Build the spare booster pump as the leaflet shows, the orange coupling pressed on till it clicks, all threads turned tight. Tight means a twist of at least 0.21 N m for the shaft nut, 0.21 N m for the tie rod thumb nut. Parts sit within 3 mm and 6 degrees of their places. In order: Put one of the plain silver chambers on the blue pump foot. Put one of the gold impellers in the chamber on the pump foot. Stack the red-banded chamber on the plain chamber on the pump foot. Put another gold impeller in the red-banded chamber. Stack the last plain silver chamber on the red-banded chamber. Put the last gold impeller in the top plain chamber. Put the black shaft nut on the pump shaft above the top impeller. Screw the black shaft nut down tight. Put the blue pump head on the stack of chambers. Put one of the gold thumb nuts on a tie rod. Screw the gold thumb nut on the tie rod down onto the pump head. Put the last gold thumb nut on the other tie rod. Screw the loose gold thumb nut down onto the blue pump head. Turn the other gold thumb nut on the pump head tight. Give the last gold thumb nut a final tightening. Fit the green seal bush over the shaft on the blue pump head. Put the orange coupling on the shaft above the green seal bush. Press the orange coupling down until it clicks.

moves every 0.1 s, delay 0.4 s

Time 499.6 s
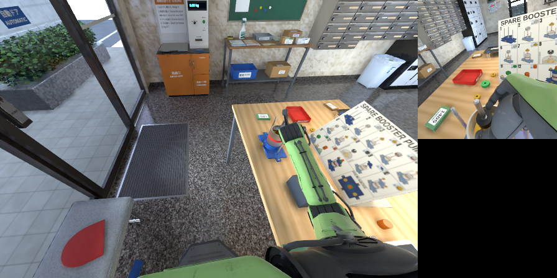C548 R591627380484569571598503520025t515519624i515574626m507543574r490540565e587617271 E492548

hold
hold
hold
Rt501505500i500495500
R499499499501500501500
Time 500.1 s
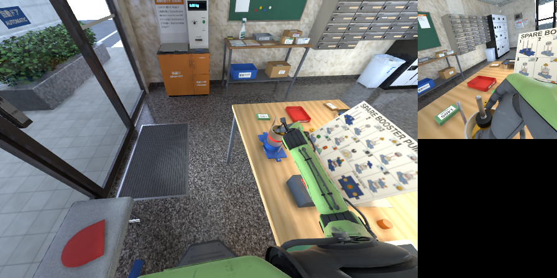C548 R591627380482569570593488536025t515519624i515574626m507543574r490540566e591617267 E492548

Rt500505500i499495500
Rt500504500i500495500
Rt500504500i500494500
Rt500504500i500499500
Rt500505500
R500500501498506505500t500506499i501491498
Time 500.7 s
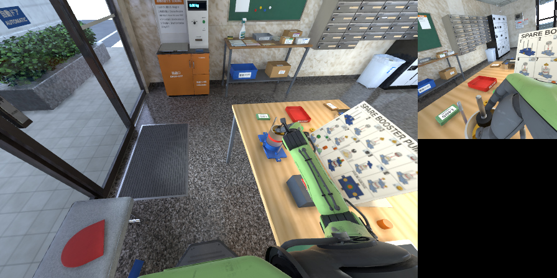C548 R590627380481568571593489535017t515524624i515570626m507543574r490540566e591617267 E492548

R500500501497513512500t502524492i504471490m500500498r500500498
R499501501497517515500t505541480i508457478m500500497r500500497
R499501500498516515500t508547473i510453471m500500497
R500501499498511509500i511452471m500500497r500500497
Rt513545475m500500497r500500497
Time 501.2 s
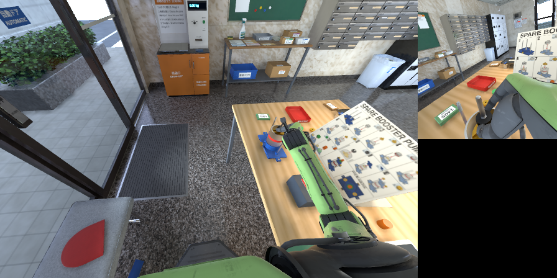C548 R590627380482569571595494529013t514528625i515567626m507543574r490540566e588617270 E492548

Rt514543476i510450470m500500497
Rm500500497r500500497
R502501499500501500500
R502501499500503502500m500500497r500501497
R502502500500505504500t515543475m500500497
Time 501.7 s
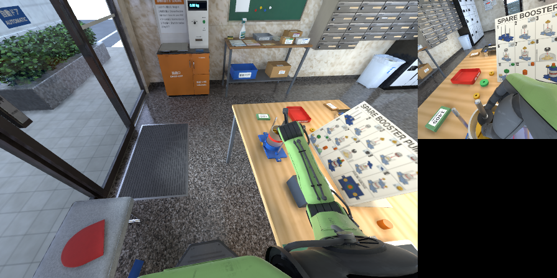C548 R590626380484568572599511511009t509532623i516568625m507543569r490540561e585618274 E492548

R501501502500506505500i511452472
R501500502500506505500t513544474m500501498r500501499
R500500503500504504500i511453473
hold
Rt516544474m500501500r500501499
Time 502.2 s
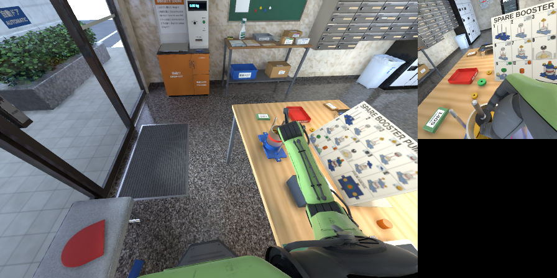C548 R591627380486567573599516505009t511531624i515566624m507543564r490541557e584618276 E492548

hold
Rt513538481i508461481
Rt505516495i502484495
Rt500499500i500501500m500499500r500499501
Rt500499500i500503500
Rt501499499i500504500
Rt501498499i500504500
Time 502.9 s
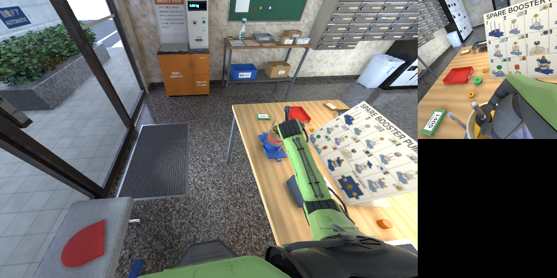C548 R590627380486567573598519501010t510531624i515566625m507545563r490543555e583618277 E492548

Rt504489500i500509500m500499504r500499504
Rt505489501i500507501m500500506r500499505
Rt504493501i500503501m499501507r500498506
Rt502499501i500498501m499500506r500499506
Rt501502500m500499505
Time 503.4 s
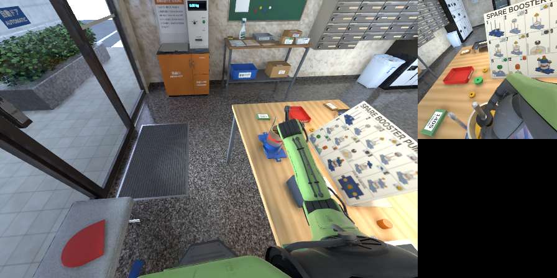C548 R590627380486567573598519501016t509526623i515571625m507544563r490542556e583618277 E492548

R500500500499497497500t501502500m500500502
R500499500497493494500m500500502
R500499500497490490500
R500499500496487488500
R500499500496486487500
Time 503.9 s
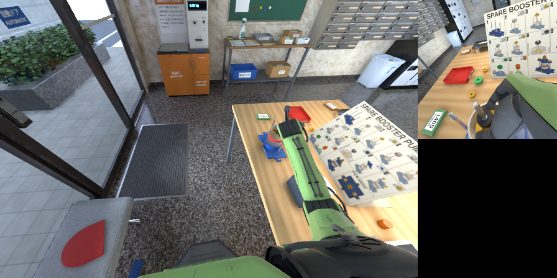C548 R590627381486567573598519502025t514519624i515575626m506543573r490540565e583618276 E492548

R500498500497486487500
R500499500499489489500
R499500500499492492500
R499500500499495496500r500500501
hold
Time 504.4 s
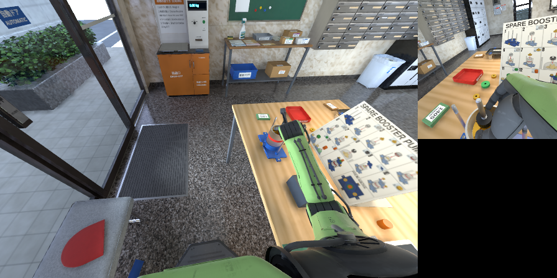C548 R590627380485574565597499523025t515519624i515575626m506543574r490540565e586617274 E492548

R500500500500500500500
hold
Rt500503500i500495499
Rt500504500i500493499
R501500500t500504500i500494500
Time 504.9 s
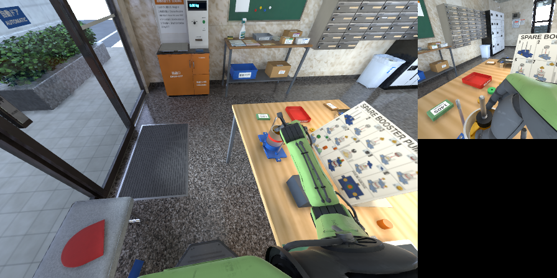C548 R590627380486577563594490533024t515519624i515574626m506543574r490540566e587617272 E492548

Rt500504500i500496500
Rt500504500i500496500
Rt500504500i500494500
Rt500504500i500499500
R500500500500501501500t501506499i501492498r500500499
R500500500501506506500t502524492i504475490m500500498r500500498
R500500500502513512500t505540481i508460479m500500497r500500497
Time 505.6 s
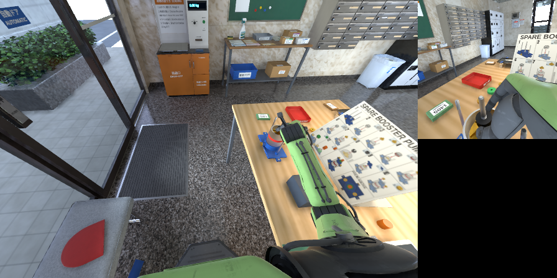C548 R591627380486577563594490533015t515525624i515568626m506543574r490540566e587617272 E492548

R499501500503516516500t506546475i509455473m500500497r500500497
R499501499504517516500t508546475m500500497r500500497
R500501499503511510500t511544476i509454472m500500497r500500497
Rt514543477m500500497r500500497
Rm500500497r500500497
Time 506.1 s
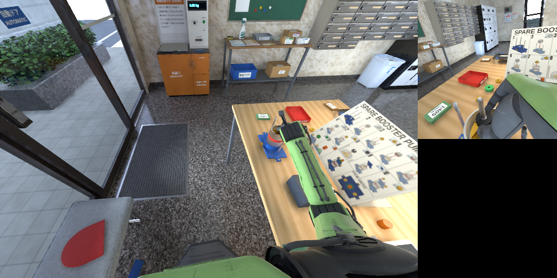C548 R591627380485574566598501520011t512528624i515565625m506543572r490540564e585617275 E492548

R502501499
R501501499500501501500t515543476i508454472m500500497r500501498
R501501501501504504500
R500501503502506506500t514544475i509456474m500500497r500501498
R500500502502505505500
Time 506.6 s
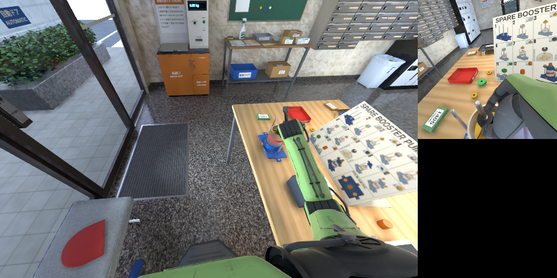C548 R591627381485569571599513508010t509530623i517566625m506544567r490540559e584618276 E492548

hold
R500500503t515545474i509457475m500502499r500502499
hold
Rt514539481i507464482m500501500r500501500
Rt506516496i502485496m500499500r500499500
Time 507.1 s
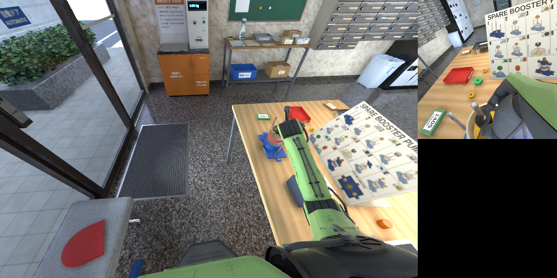C548 R591627380486567573598519501009t510529623i516564624m506544563r490541557e583618277 E492548

Rt500499500i500501500
Rt500498500i500502500m500499500r500499500
Rt501498500i500503500
Rt501498499i500504500
Rt504491500i500510501m500499505r500499504
Rt506491501i500510501m500499507r500499505
Rt505494501i500505501m500500508r500499507
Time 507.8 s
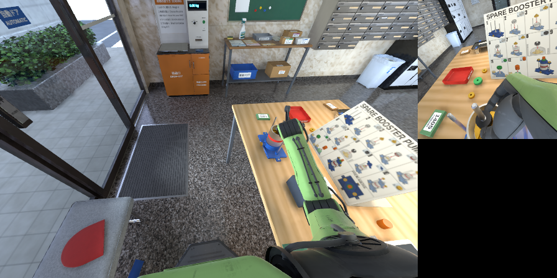C548 R591627380486567573598519501015t508526624i516567624m506544563r490542556e583618277 E492548

Rt502500501i499499500m500501506r500499506
Rt501502500m500501504r500500504
R500500500500497498500r500500502
R500500500500494495500i500499500m500500502
R500500499500490492500m500500501r500500501
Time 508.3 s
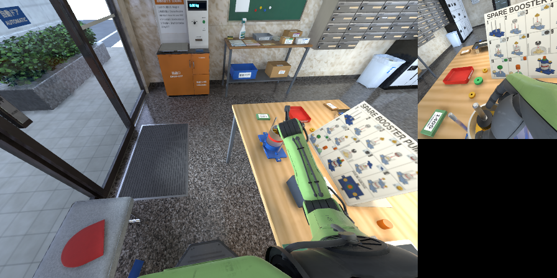C548 R591627381486567573598519501027t514517624i515576626m506543571r490540563e583618277 E492548

R500499499501487489500
R500499500502486488500
R500500500502486487500
R500500499502486488500
R500499499503487489500
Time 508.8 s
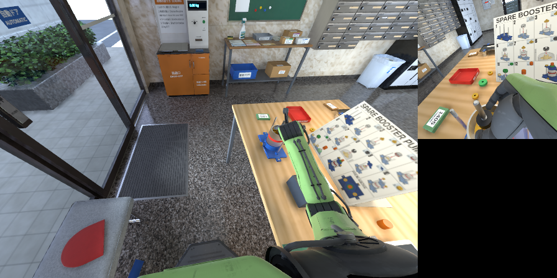C548 R591627380484568571598505518024t515519624i515574625m506544574r490540566e586618273 E492548

R500499500503490492500
R500500500502493494500
R500500500501496497500
hold
hold
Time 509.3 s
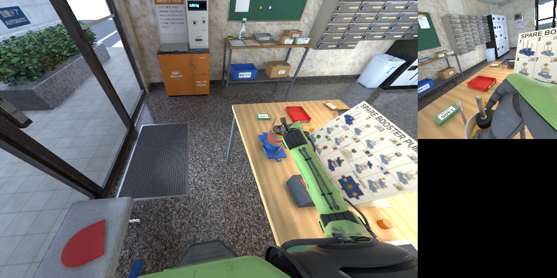C548 R591626380482569570591486538024t515519624i515574625m506544574r490540566e591616266 E492548

hold
R499500500t500504500i500495500
hold
R499500500t500504500i500495500
Rt500504500i500495500
Rt500504500i500495500
Rt500504500i500499500
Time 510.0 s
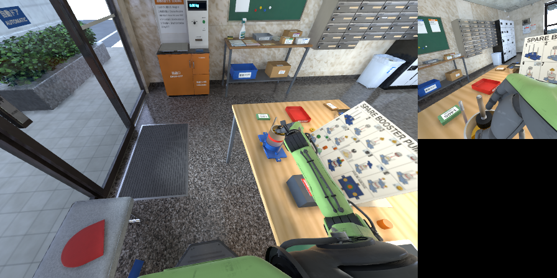C548 R591627380481568570590483541022t515521624i515572625m506544574r490540566e592616265 E492548

Rt500504500
R500500499499505505500t500504499i501493498
R500500500497513511500t502523493i504473491m500500498r500500498
R499500500496516514500t505539482i508459480m500500497r500500497
R499500500496516514500t507546475i509455473m500500497
